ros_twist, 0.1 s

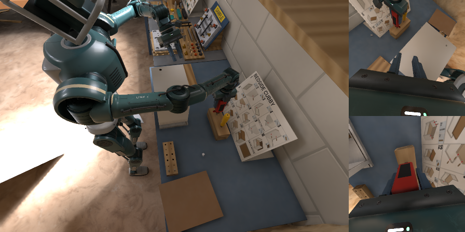R 627 -89 986, 2 -4 -100, 100 6 1, 48. L 413 105 1176, 32 -55 -77, -87 -50 0, 30. Base. Camera 286 -575 1712, 9 53 -85, 99 -15 1

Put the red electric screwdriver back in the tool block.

right_twist: {linear: {x: 0.000, y: 0.000, z: 0.000}, angular: {x: 0.00, y: 0.00, z: 0.00}}
right_gripper: {position: 0.070}
left_twist: {linear: {x: 0.000, y: 0.000, z: 0.000}, angular: {x: 0.00, y: 0.00, z: 0.00}}
left_gripper: {position: 0.030}
cmd_vel: {linear: {x: 0.000, y: 0.000}, angular: {z: 0.00}}
